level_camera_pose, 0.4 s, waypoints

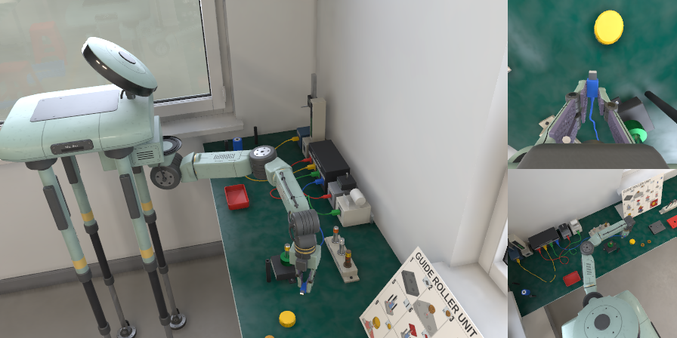R 97 1106 986, 1 100 -1, -93 1 36, 17. Base. Camera 1175, -3 56 83, 100 6 0
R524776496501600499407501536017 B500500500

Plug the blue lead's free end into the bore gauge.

R526761515500600499401500485000
